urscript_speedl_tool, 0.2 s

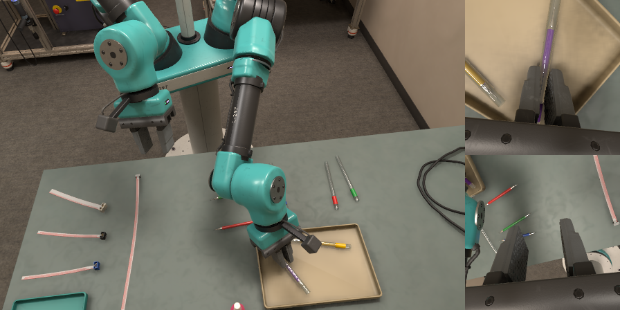R -171 502 410, 13 91 -39, -97 19 12, 38. L 81 691 246, 26 89 -39, -83 0 -56, 10. Camera 719, -3 80 60, 100 4 0

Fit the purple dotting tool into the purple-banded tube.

speedl(in_tool([0.000, 0.000, 0.000, 0.00, 0.00, 0.00]), a=5) # right
rq_move(153) # right
speedl(in_tool([-0.008, -0.001, 0.017, 0.00, 0.00, 0.00]), a=5) # left
rq_move(255) # left
